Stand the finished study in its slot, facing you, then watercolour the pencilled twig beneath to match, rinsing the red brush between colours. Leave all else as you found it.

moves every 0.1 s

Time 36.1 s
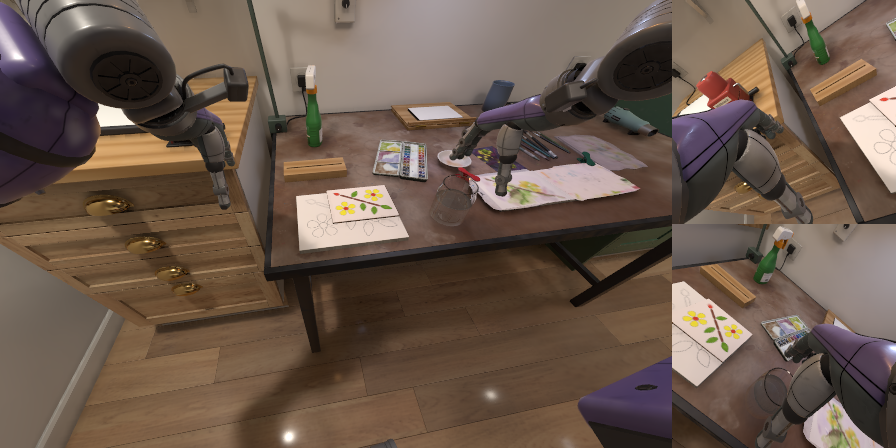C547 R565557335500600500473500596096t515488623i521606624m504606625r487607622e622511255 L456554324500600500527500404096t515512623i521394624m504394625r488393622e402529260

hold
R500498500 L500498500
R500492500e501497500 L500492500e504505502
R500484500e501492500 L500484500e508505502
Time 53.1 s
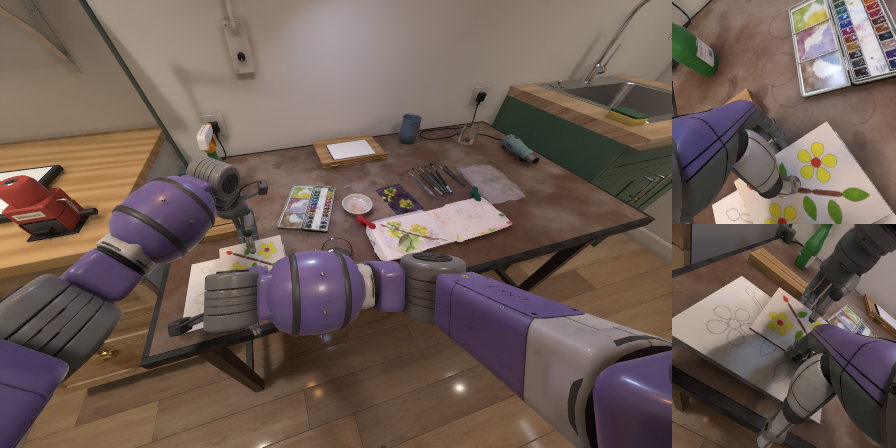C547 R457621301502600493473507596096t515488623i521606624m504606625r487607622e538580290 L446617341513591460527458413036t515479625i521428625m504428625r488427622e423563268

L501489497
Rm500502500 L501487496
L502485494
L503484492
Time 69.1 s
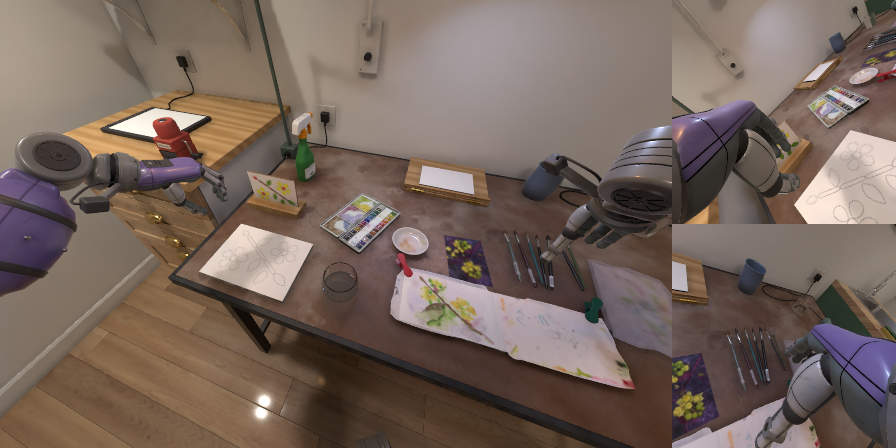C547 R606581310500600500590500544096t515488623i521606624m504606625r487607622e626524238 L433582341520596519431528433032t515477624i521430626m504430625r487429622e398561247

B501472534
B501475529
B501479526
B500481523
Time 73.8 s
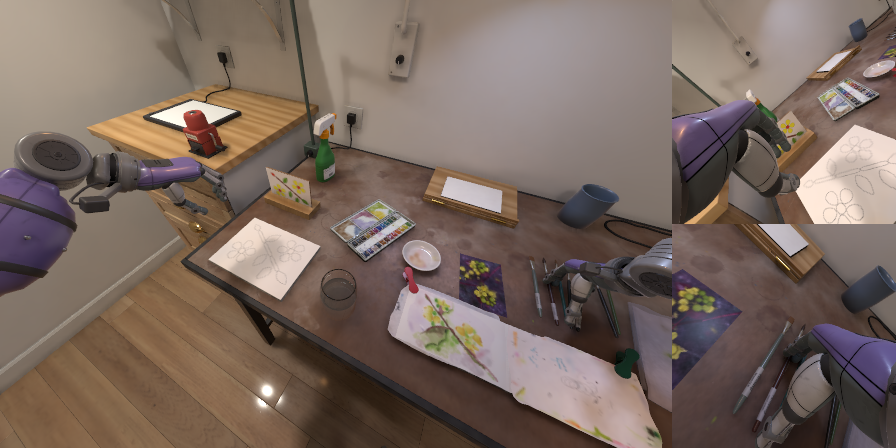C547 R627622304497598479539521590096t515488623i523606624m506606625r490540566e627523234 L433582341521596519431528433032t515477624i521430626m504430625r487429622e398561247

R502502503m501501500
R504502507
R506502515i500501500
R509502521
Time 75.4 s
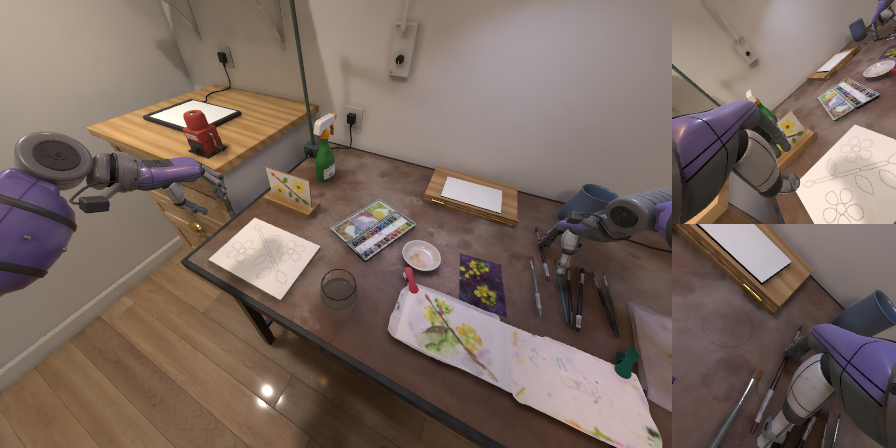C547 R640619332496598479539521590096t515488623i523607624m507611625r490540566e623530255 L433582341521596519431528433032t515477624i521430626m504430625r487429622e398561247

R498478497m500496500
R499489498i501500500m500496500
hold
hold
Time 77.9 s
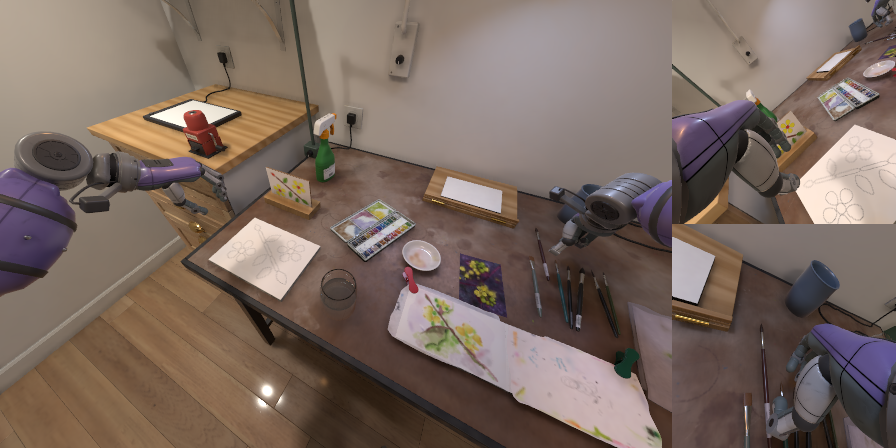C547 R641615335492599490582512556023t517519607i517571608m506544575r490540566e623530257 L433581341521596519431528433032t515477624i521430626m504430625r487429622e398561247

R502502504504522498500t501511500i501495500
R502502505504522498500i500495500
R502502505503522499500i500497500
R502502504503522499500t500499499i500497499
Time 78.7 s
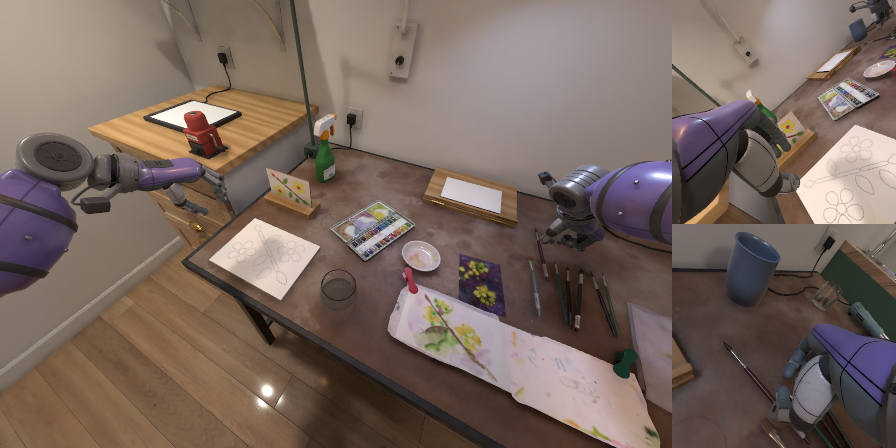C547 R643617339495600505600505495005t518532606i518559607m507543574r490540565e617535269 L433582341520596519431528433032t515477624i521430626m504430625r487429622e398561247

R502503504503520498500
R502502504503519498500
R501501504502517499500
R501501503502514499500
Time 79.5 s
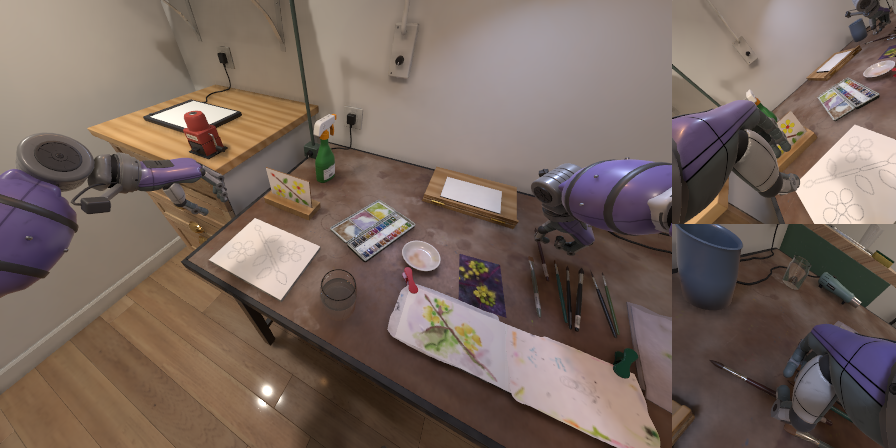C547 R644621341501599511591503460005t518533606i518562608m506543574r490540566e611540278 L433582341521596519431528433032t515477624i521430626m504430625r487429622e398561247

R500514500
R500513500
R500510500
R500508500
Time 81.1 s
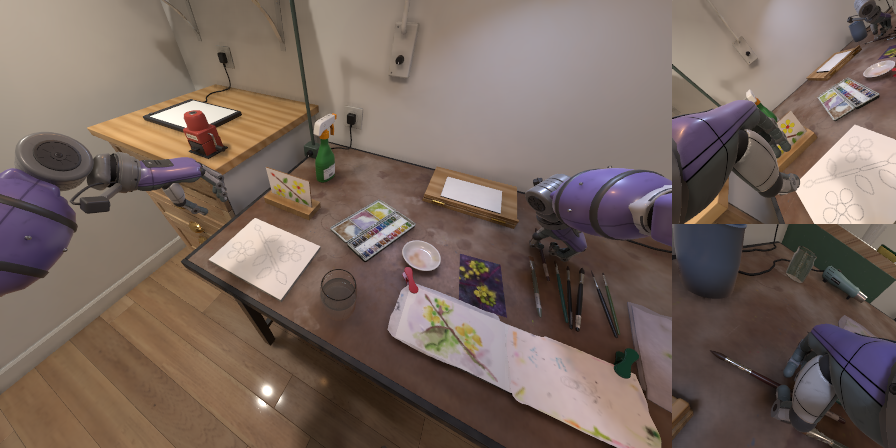C547 R644627341501599511591503459005t518533606i518562608m506543574r490540566e608542281 L433582341521596519431528433032t515477624i521430626m504430625r487429622e398561247

R497506499
R498507499
R500505500
R500504500
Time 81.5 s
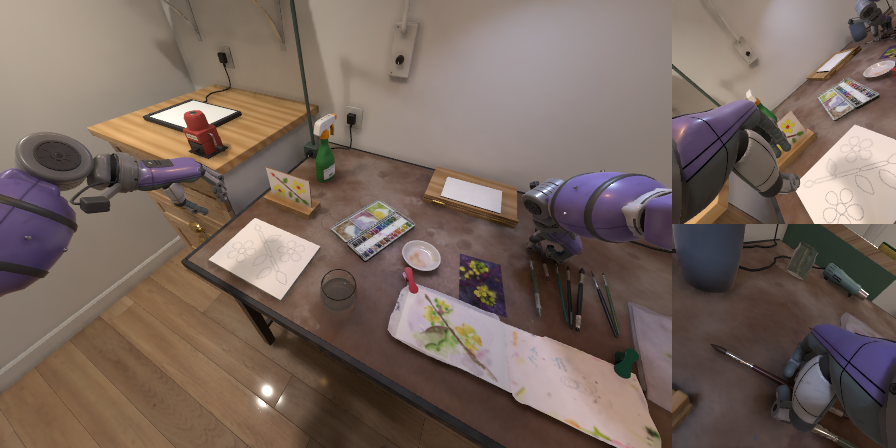C547 R644629341501599511591503459005t518533606i518562608m506543574r490540566e607543282 L433582341521596519431528433032t515477624i521430626m504430625r487429622e398561247

R500503500
hold
hold
Rt500503500i500497500
Rt500505500i501495500
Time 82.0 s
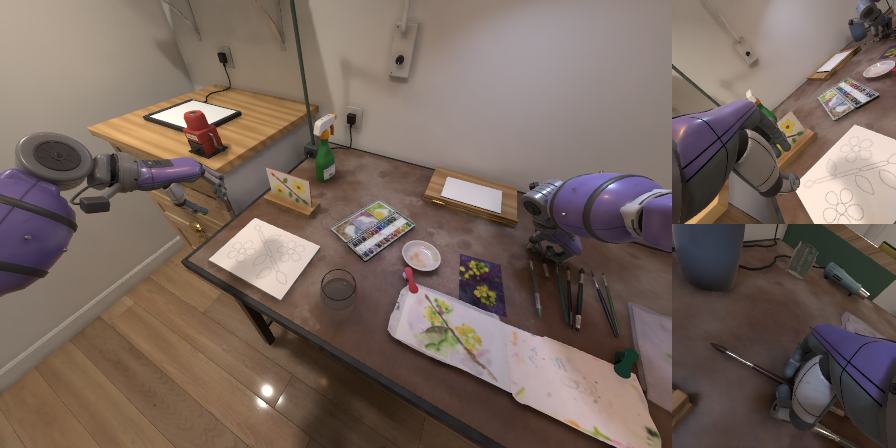C547 R644630341501599511591503459003t518534606i518560608m506543574r490540566e607544282 L433582341521596519431528433032t515477624i521430626m504430625r487429622e398561247

hold
Ri501495500
Rt500499500i500498500
Rt500501498i500496498m500500499r500500499
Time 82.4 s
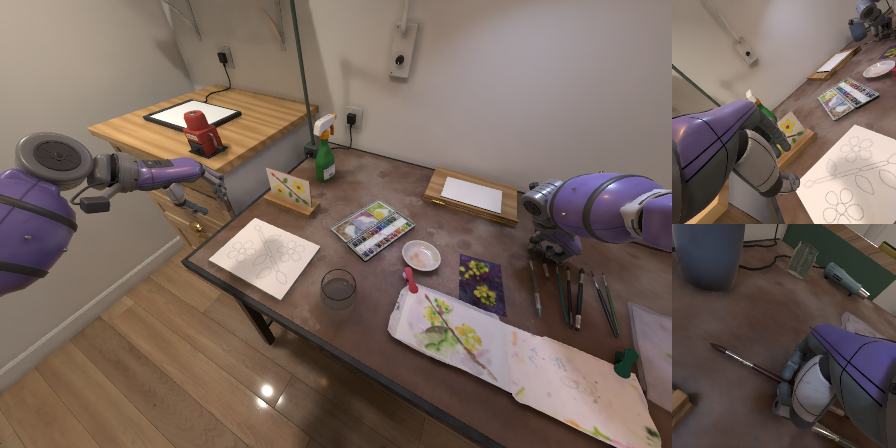C547 R644630341501599511591503459000t517536607i519556608m506543574r490540566e607544282 L433582341521596519431528433032t515477624i521430626m504430625r487429622e398561247

Rt501507495i501492495m500500497r500500497
R500501500t502512493i502489493
Rm500500497r500500497
Rt501512494i502488493m500500497r500500497
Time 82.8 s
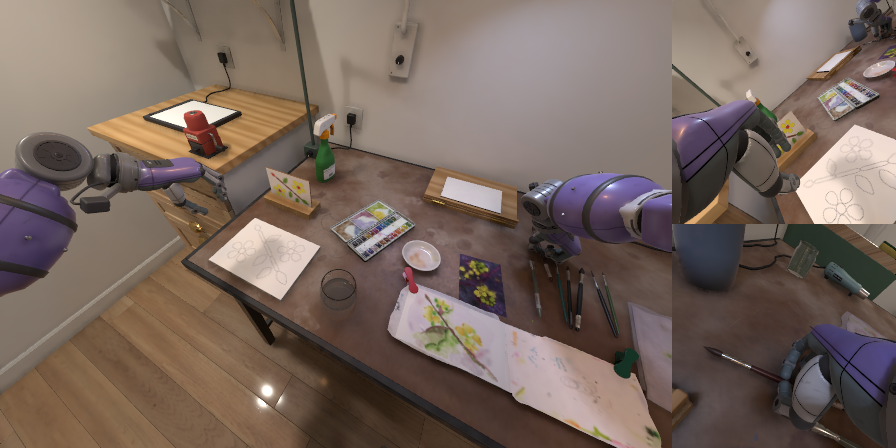C547 R644630341501599511591503459000t518538605i521555607m506543570r490541562e607544282 L433582341521596519431528433032t515477624i521430626m504430625r487429622e398561247

R500501500t501512494i500488493m500500497
Rm500500497r500500497
Rm500500497
Ri502487492m500500497r500501497
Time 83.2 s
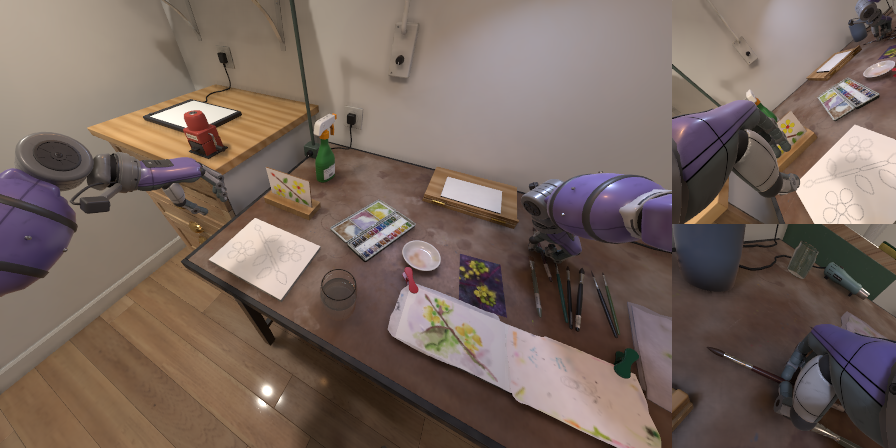C547 R644630341501599511591503459000t517538605i519555608m506544566r490541559e607544282 L433582341521596519431528433032t515477624i521430626m504430625r487429622e398561247

R500501500
Rm500501497r500501498
hold
hold
Rt503512494r500501499
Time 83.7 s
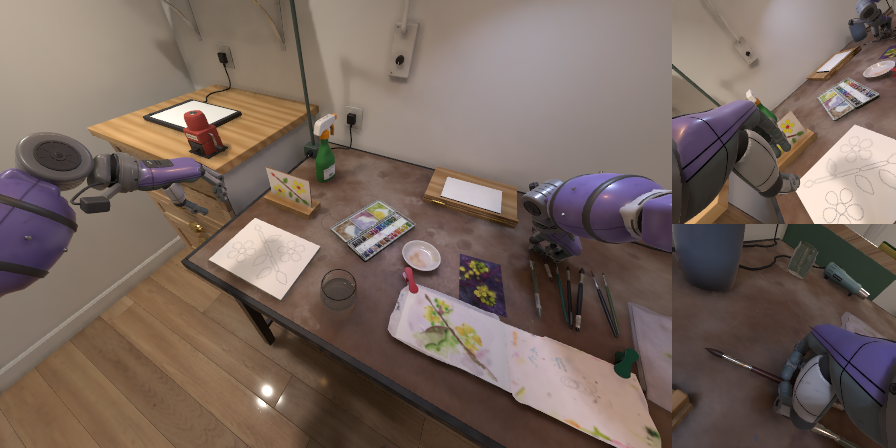C547 R644630341501599511591503459000t517538605i520555608m506545563r490542557e607544282 L433582341521596519431528433032t515477624i521430626m504430625r487429622e398561247

hold
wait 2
R500493500
R500484500
R499476499500498500500
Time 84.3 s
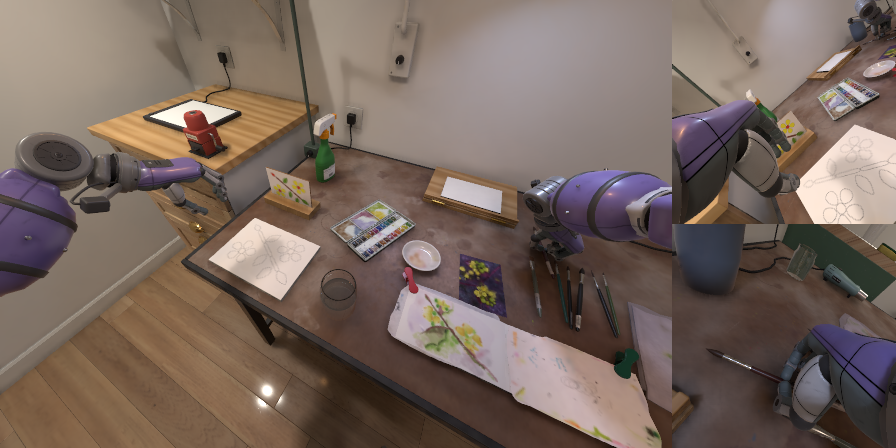C547 R644628341501599511591503460000t518538606i520554608m506545563r490543556e608542281 L433582341521596519431528433032t515477624i521430626m504430625r487429622e398561247

R496471498500495500500
R491471495500489501500
R487474492500484501500
R484480490500480500500
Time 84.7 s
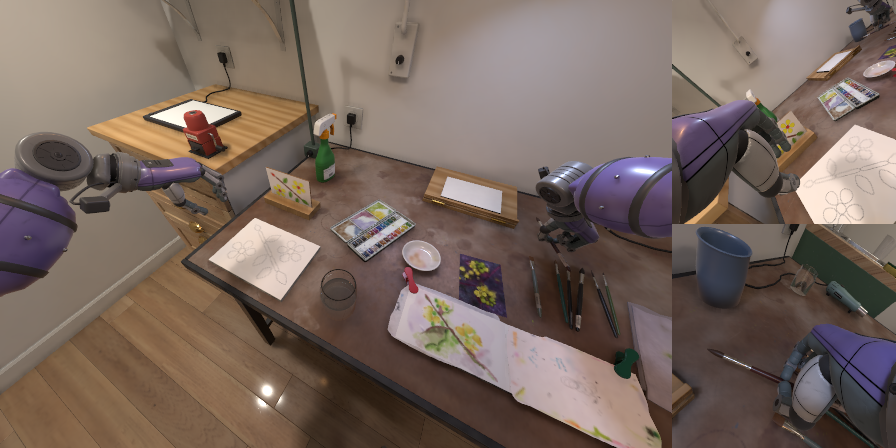C547 R640615339499599511596504474000t518538606i520554608m506545563r490543556e616535271 L433582341521596519431528433032t515477624i521430626m504430625r487429622e398561247

R483485491500479500500
R482488490500478500500
R482489490500478501500
R483489490500477501500
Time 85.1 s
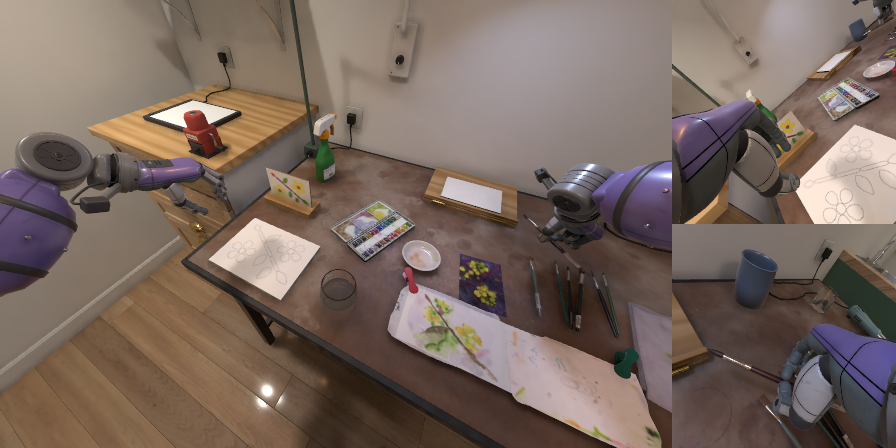C547 R633610335496599511600503505000t518538606i520554608m506545563r490543556e622531260 L433582341521596519431528433032t515477624i521430626m504430625r487429622e398561247

R483489491500478500500
R482489490500478500500
R482490490499478500500
R483490490500478501500e506496476
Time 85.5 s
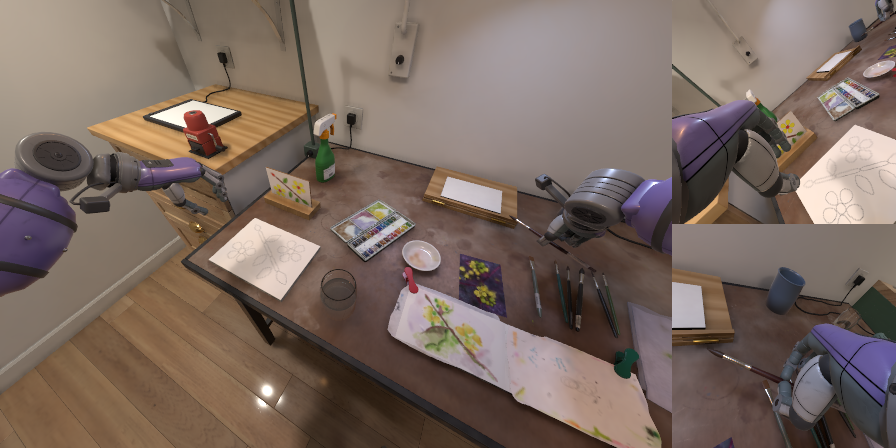C547 R625605331493599509593503536000t518538606i520554608m506545563r490543556e625528250 L433582341521596519431528433032t515477624i521430626m504430625r487429622e398561247

R483489491500478501500e505497475
R483489491500479501500
R484490491500480500500i502487491
R488493493500484500500
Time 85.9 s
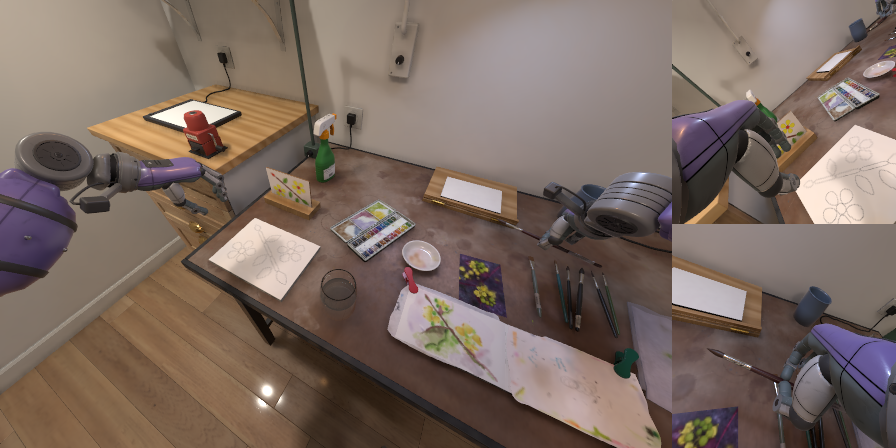C547 R618600327491599506577503564000t518537606i519554608m506545563r490543556e626526240 L433582341521596519431528433032t515477624i521430626m504430625r487429622e398561247

R491495495500488501500
R495497497500494501500
hold
hold
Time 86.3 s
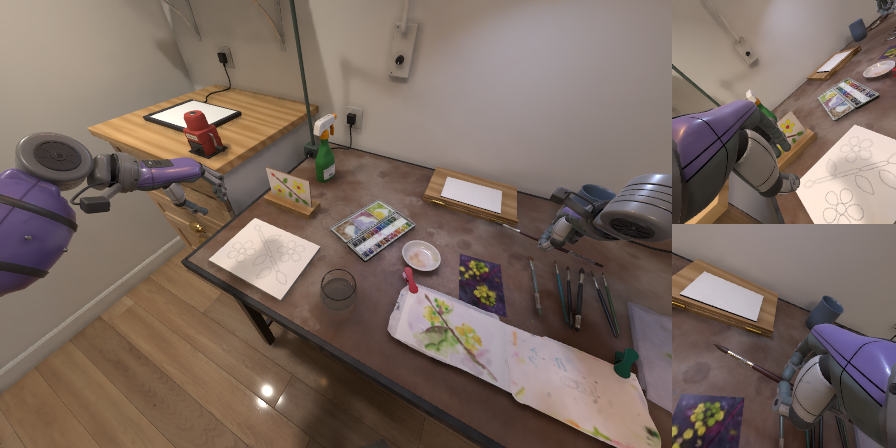C547 R615599325490599505570503572000t518537606i519554608m506545563r490543556e627525237 L433582341521596519431528433032t515477624i521430626m504430625r487429622e398561247

hold
B500501500
B499504499
B498508498
B498513497
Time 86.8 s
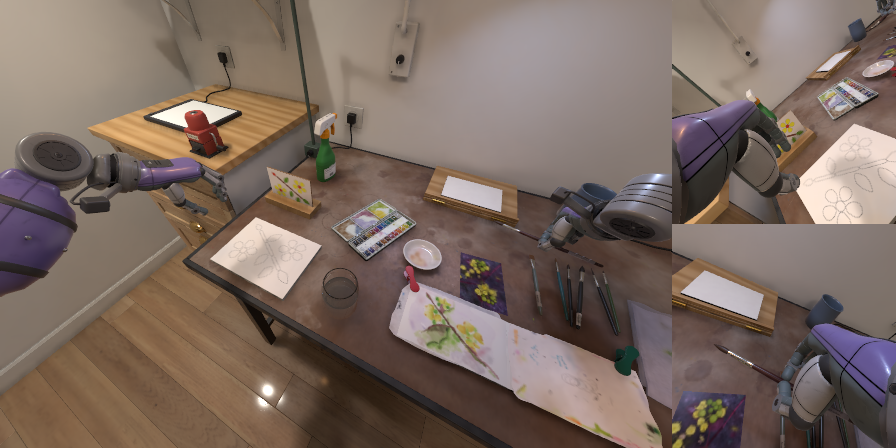C547 R615599325489599505570504571000t518537606i519554608m506545563r490543556e627525238 L433582341520596519431528433032t515477624i521430626m504430625r487429622e399561248

B497518496
B497522495
B496525494
B495529493
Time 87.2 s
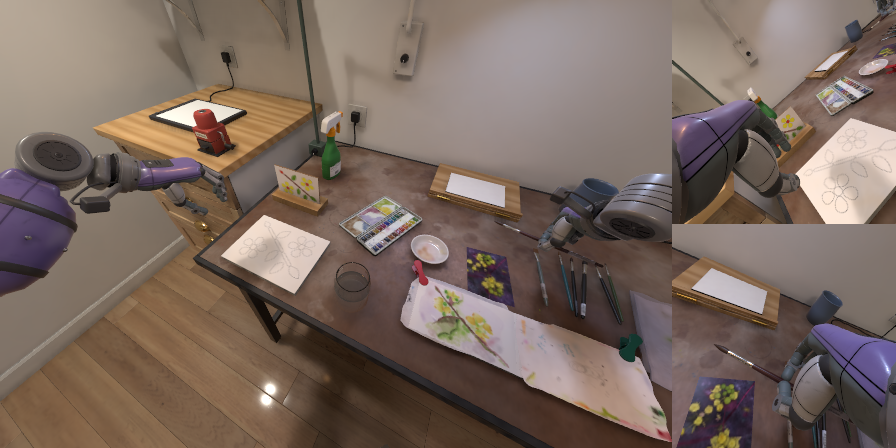C547 R615599325489599505570504571000t518537606i519554608m506545563r490543556e628525238 L433582341520596519431528433032t515477624i521430626m504430625r487429622e399561248

B494532492
B494535492
B494536492
B494538491
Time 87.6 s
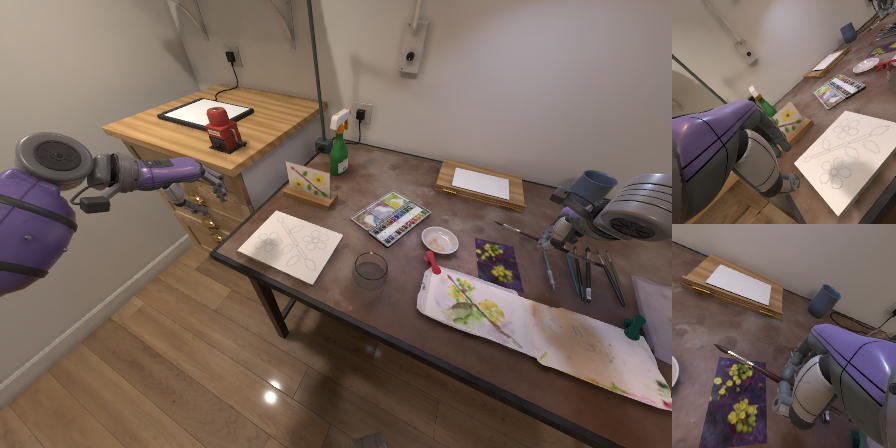C547 R615599325489599505570504571000t518537606i519554608m506545563r490543556e628525238 L433582341520596519431528433032t515477624i521430626m504430625r487429622e400561248

B494539491
B494539491
B494538491
B494538491
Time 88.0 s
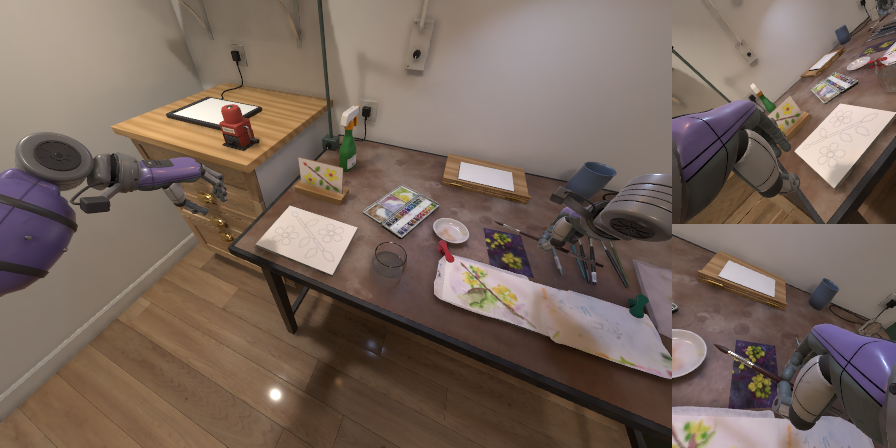C547 R615599325489599505570504571000t518537606i519554608m506545563r490543556e628525238 L433582341521596519431528433032t515477624i521430626m504430625r487429622e400561248

B494536491
B494534492
B494532492
B495530493
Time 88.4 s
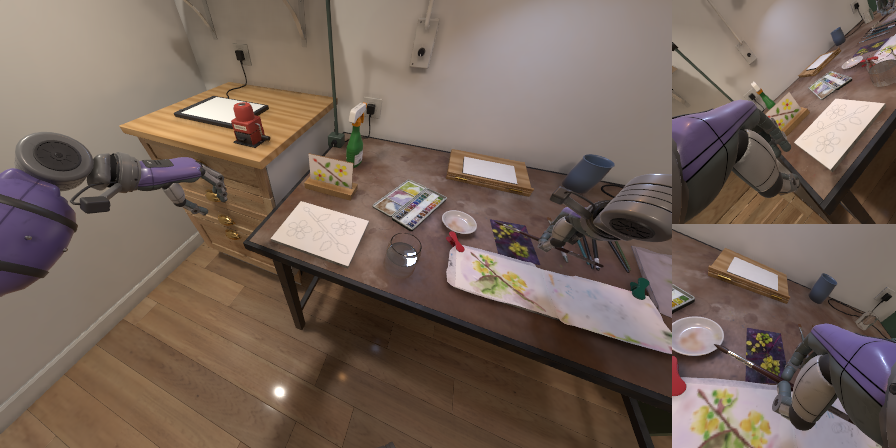C547 R615599325489599505570504571000t518537606i519554608m506545563r490543556e628525238 L433582341521596519431528433032t515477624i521430626m504430625r487429622e400561248

B496527494
B496524495
B497519495
B497515496
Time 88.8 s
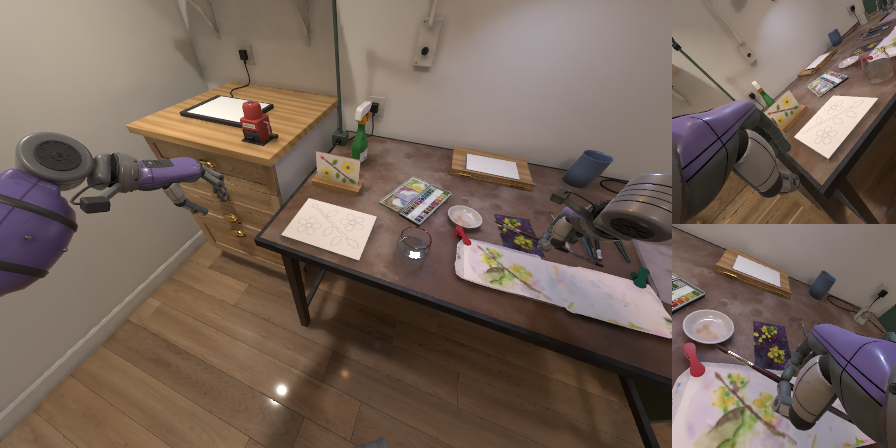C547 R615599325490599505570503571000t518537606i519554608m506545563r490543556e627525238 L433582341521596519431528433032t515477624i521430626m504430625r487429622e399561248

B498510497
Rt501512494i503487490 B499506499
hold
hold
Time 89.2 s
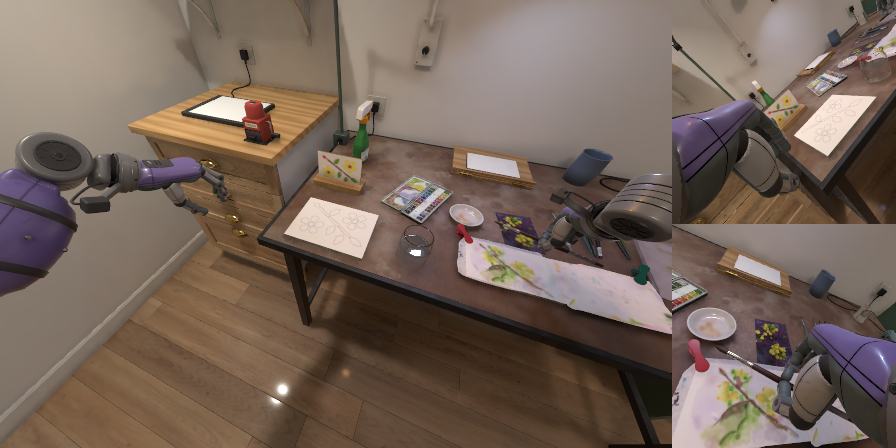C547 R615599325490599505570503571000t518537606i519554608m506545563r490543556e627525237 L433582341521596519431528433032t515477624i521430626m504430625r487429622e398561247

hold
hold
hold
hold
R499498502499496497500
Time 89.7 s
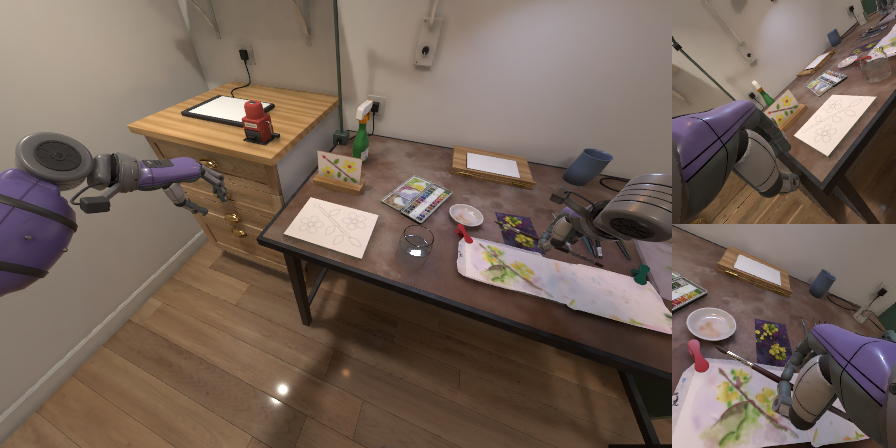C547 R615599325490599505570503572000t518537606i519554608m506545563r490543556e627525237 L433582341521596519431528433032t515477624i521430626m504430625r487429622e398561247

R498495504498492494500
R496492507496489492500
R494490509496487490500
R493490511495484488500
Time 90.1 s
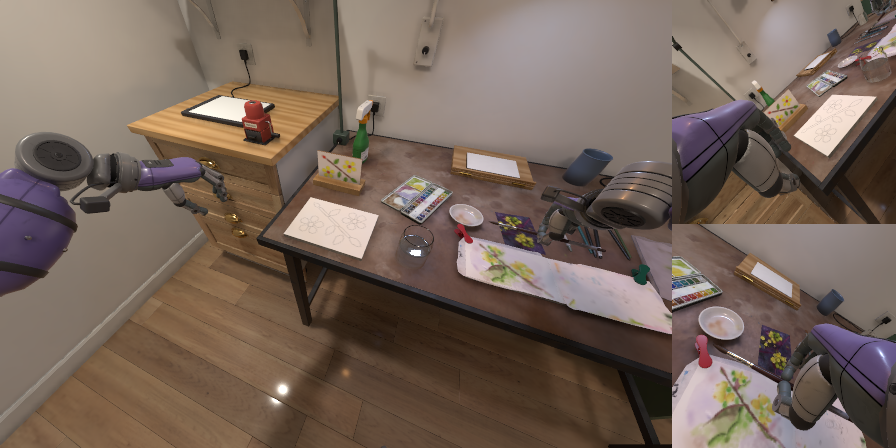C547 R614595328503600499556499583000t518537606i519554608m506545563r490543556e626525240 L433582341521596519431528433032t515477624i521430626m504430625r487429622e398561247

R491489512495483487500
R490489512495483487500
R487489512495483487500
R486489513495483487500
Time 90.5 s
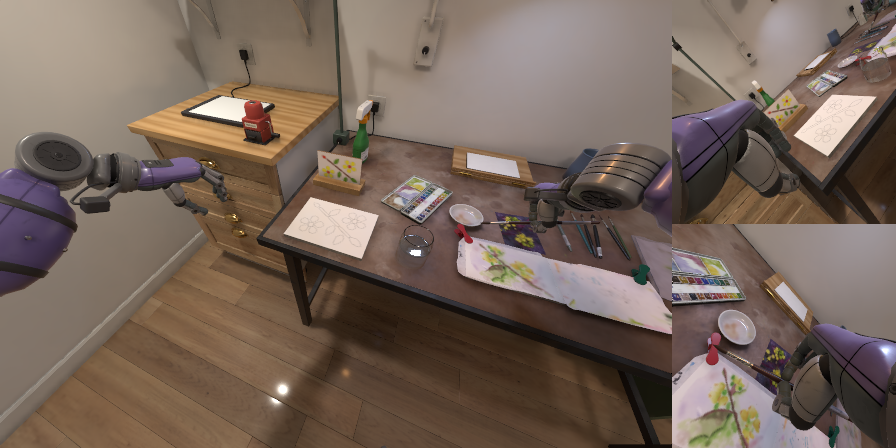C547 R610591333522597495533497594000t518537606i519554608m506545563r490543556e625526246 L433582341520596519431528433032t515477624i521430626m504430625r487429622e398561247

R484490513494483487500
R482490513494482486500
R480490513495482486500
R478491512495483487500
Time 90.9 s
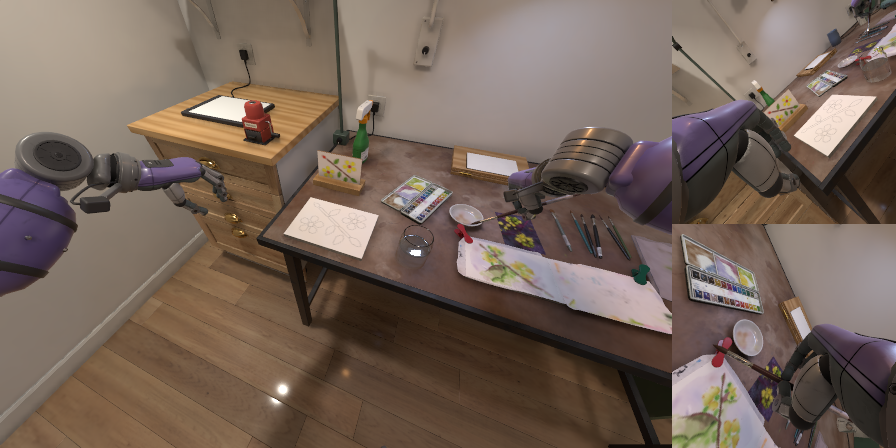C547 R603586339543590495508501600000t518537606i519554608m506545563r490543556e624528254 L433582341520596519431528433032t515477624i521430626m504430625r487429622e398561247

R476492512495483488500
R473492512495483487500
R470492511495483487500
R466493510495483487500
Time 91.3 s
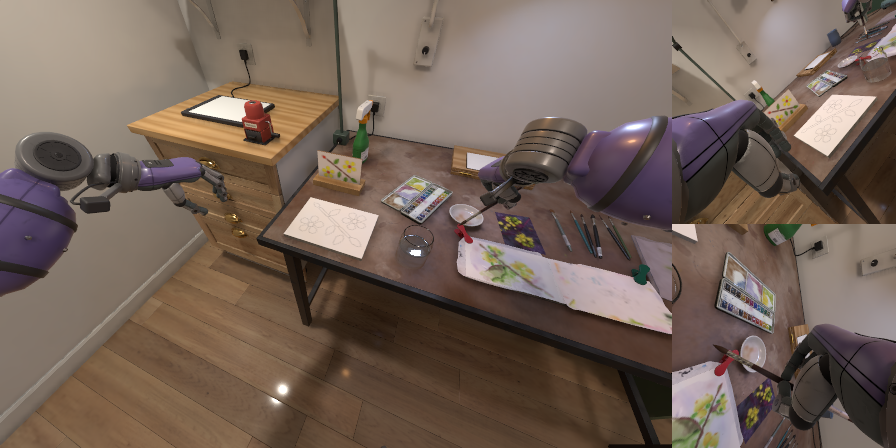C547 R592582344559581502484510598000t518537606i519554608m506545563r490543556e620530264 L433582341520596519431528433032t515477624i521430626m504430625r487429622e398561247

R462494509495483487500
R455495507494483487500e480505534
R449496506494483487500
R449498504495484488500
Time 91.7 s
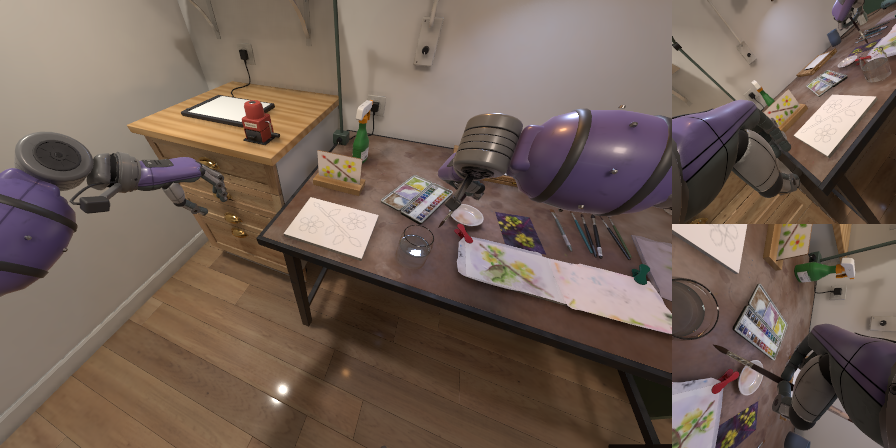C547 R573580347572569512464522590000t518537606i519554608m506545563r490543556e612533278 L433582341520596519431528433032t515477624i521430626m504430625r487429622e398561247

R452504501496486489500
R465515498497491493500
R478526496498495496500
R489532494t500511495
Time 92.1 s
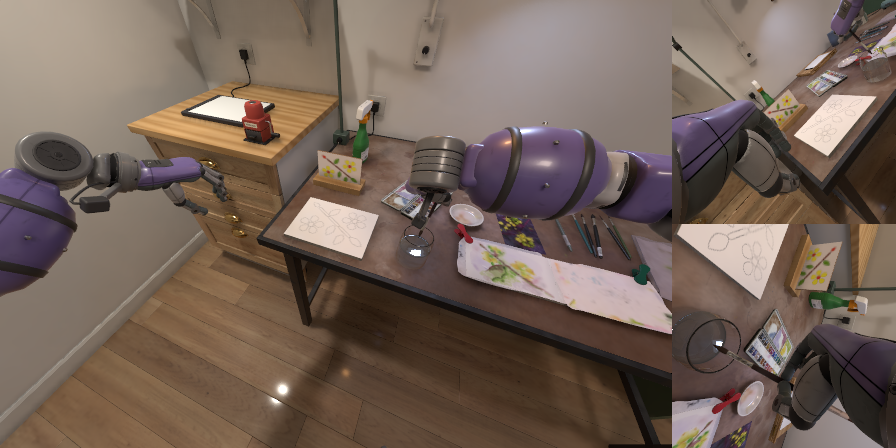C547 R560587347576562518456530584000t518537606i519554608m506545563r490543556e603537288 L433582341520596519431528433032t515477624i521430626m504430625r487429622e398561247

R493536493500499500500e493511504
R496534494
R497529494
R505514494
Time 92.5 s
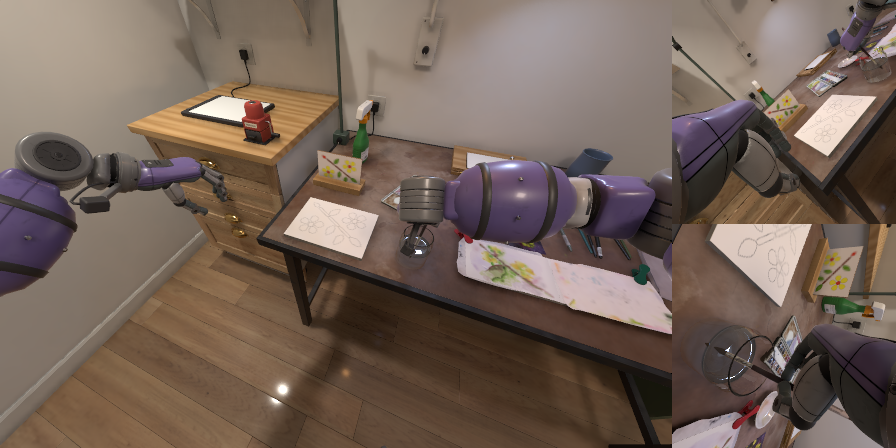C547 R558599344576562519455530584000t518537606i519554608m506545563r490543556e600542289 L433582341521596519431528433032t515477624i521430626m504430625r487429622e398561247

R511499496
R506492502
R496492509
R488498511
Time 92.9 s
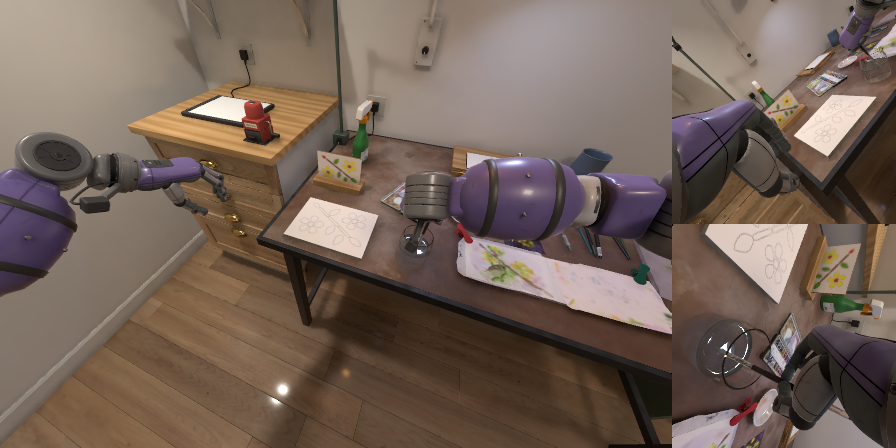C547 R560597346576562519455529584000t518537606i519554608m506545563r490543556e602541288 L433582341521596519431528433032t515477624i521430626m504430625r487429622e398561247

R486502508
R493491505
R504474503
R511461502
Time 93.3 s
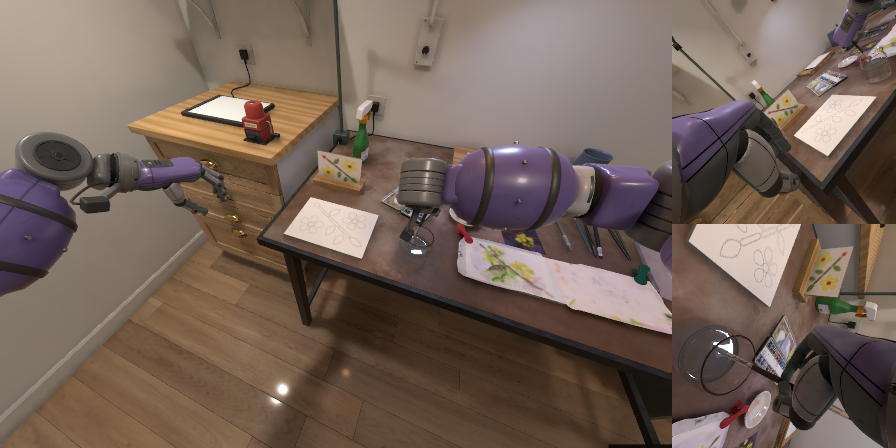C547 R558591348576562519455529584000t518537606i519554608m506545563r490543556e600540290 L433582341521596519431528433032t515477624i521430626m504430625r487429622e398561247

R513458504e511481493
R516466509502502501500e511485492
R522476516505504503500e510489491
R531487525508506505500
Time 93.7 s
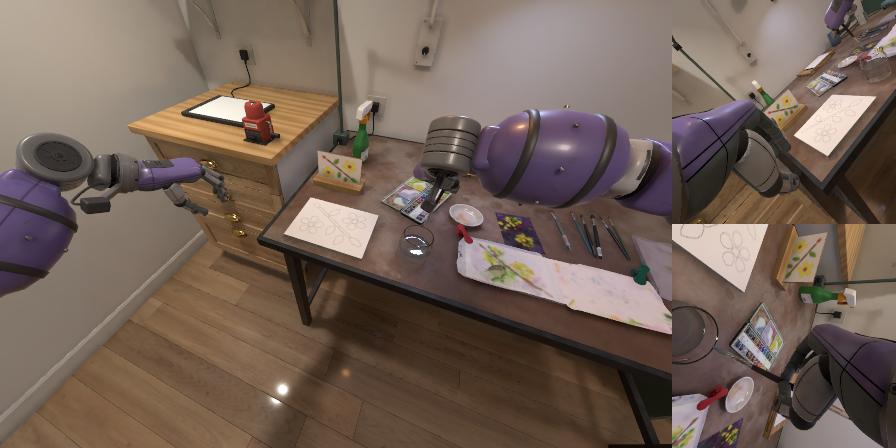C547 R565579351575563519457526586000t518537606i519554608m506545563r490543556e604535287 L433582341521596519431528433032t515477624i521430626m504430625r487429622e398561247

R539495532511508506500
R543503536513510507500
R543510536513510508500
R542515536513510508500
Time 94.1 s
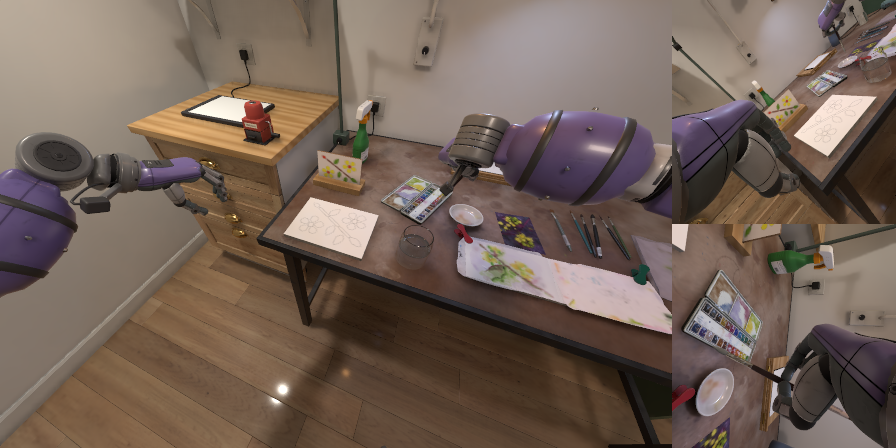C547 R584581368570568520469504595000t518537606i519554608m506545563r490543556e609535282 L433582341521596519431528433032t515477624i521430626m504430625r487429622e398561247

R542520536514510508500
R541523536514509508500
R540525535513509508500e493509507
R539526535513509507500e489511510
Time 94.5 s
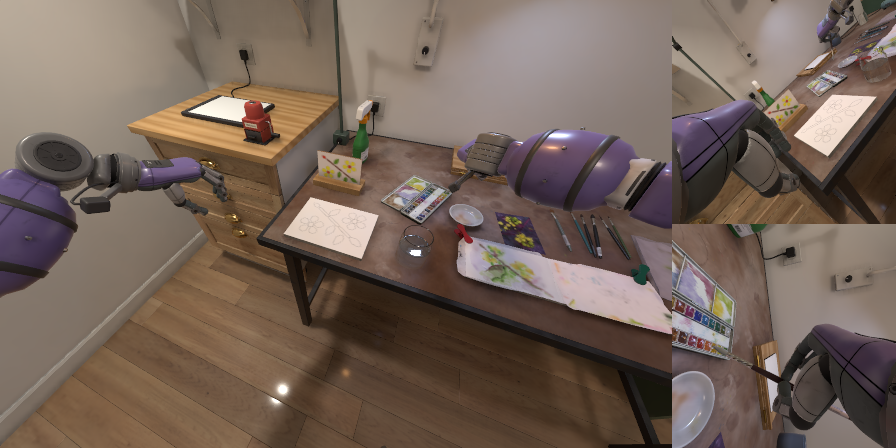C547 R601590383566572523484484597000t518537606i519554608m506545563r490543556e608539282 L433582341521596519431528433032t515477624i521430626m504430625r487429622e398561247

R537526535513509507500e484515514
R533528531512508507500
R525528525510506506500
R515528515506504503500
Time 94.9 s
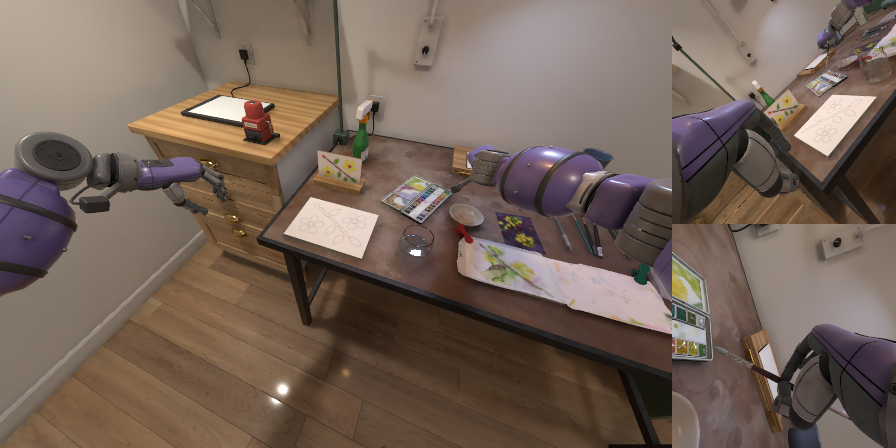C547 R614601395562574527497468595000t518537606i519554608m506545563r490543556e600545288 L433582341520596519431528433032t515477624i521430626m504430625r487429622e398561247

R507526507503502501500
R501517502
hold
hold
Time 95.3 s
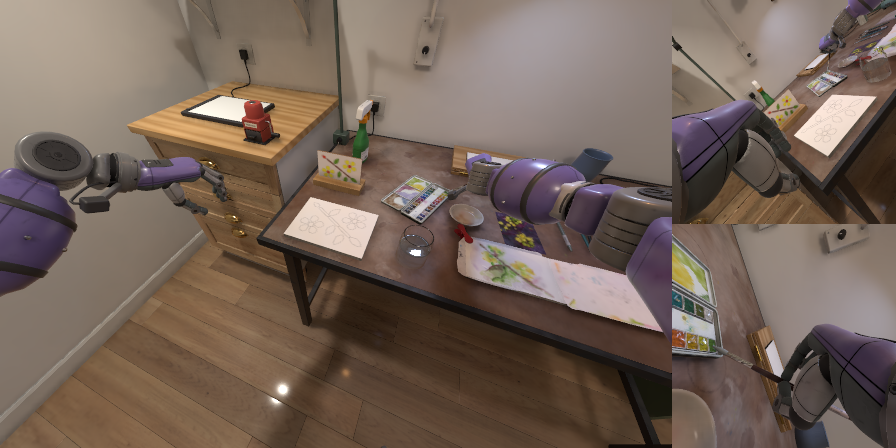C547 R615607396562574527498467594000t518537606i519554608m506545563r490543556e596550290 L433582341521596519431528433032t515477624i521430626m504430625r487429622e398561247

hold
hold
R500505501
R499509502
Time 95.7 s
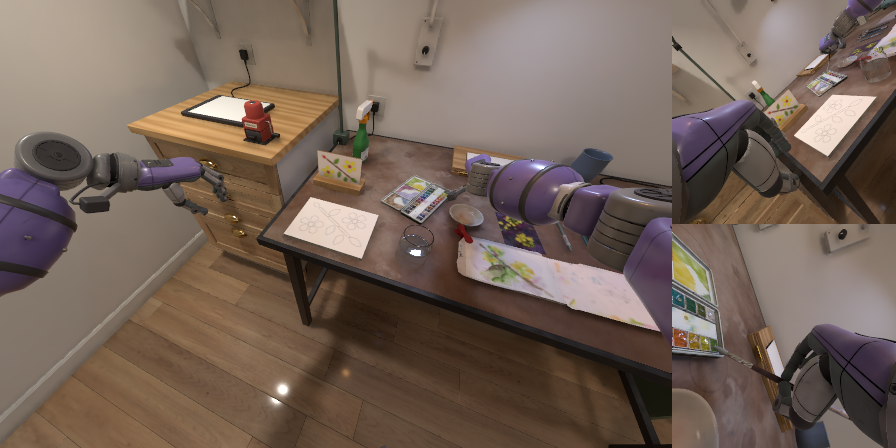C547 R615608396562574527498467594000t518537606i519554608m506545563r490543556e596550291 L433582341521596519431528433032t515477624i521430626m504430625r487429622e398561247

R499509502
R500506500
R500505499
R501504500
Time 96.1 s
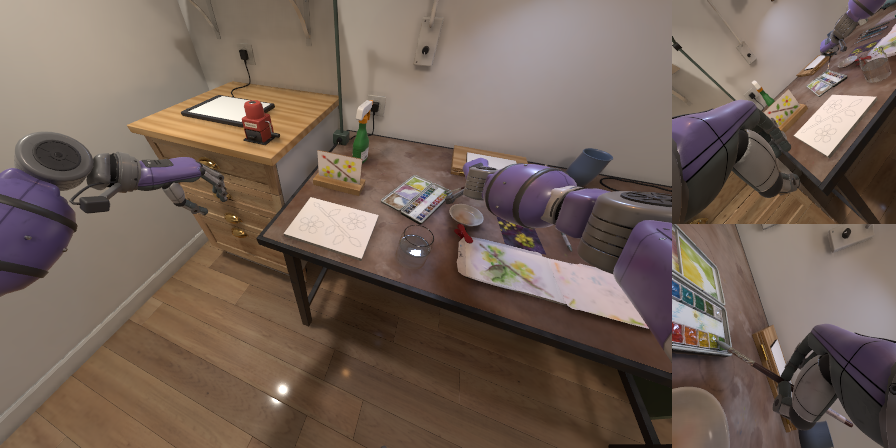C547 R615610396562574527498467594000t518537606i519554608m506545563r490543556e594552291 L433582341521596519431528433032t515477624i521430626m504430625r487429622e398561247

R501503500
hold
hold
hold
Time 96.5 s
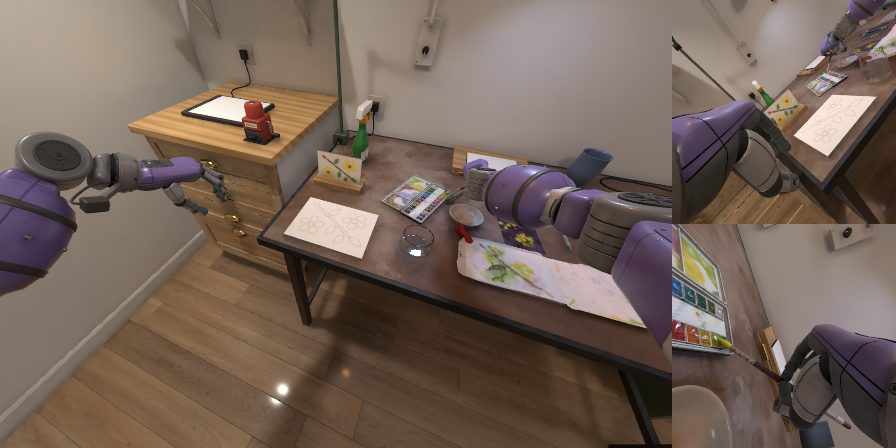C547 R615611396562574527498467594000t518537606i519554608m506545563r490543556e594552291 L433582341521596519431528433032t515477624i521430626m504430625r487429622e398561247

hold
hold
hold
hold
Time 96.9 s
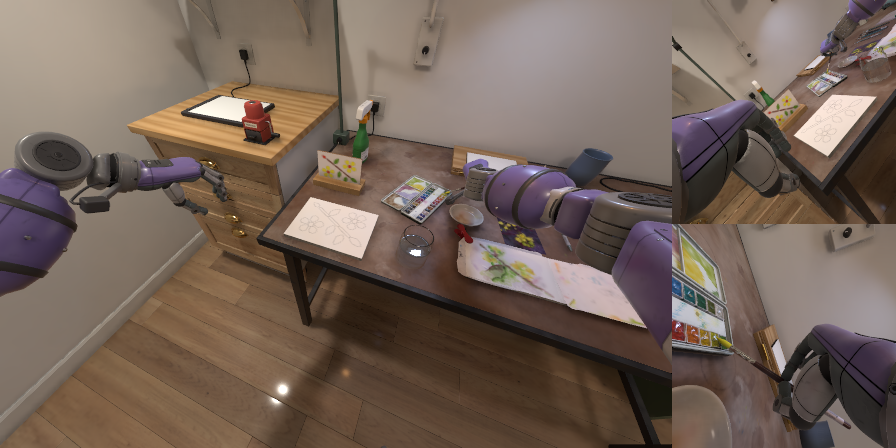C547 R615611396562574527498467594000t518537606i519554608m506545563r490543556e594552291 L433582341521596519431528433032t515477624i521430626m504430625r487429622e398561247

hold
hold
hold
hold
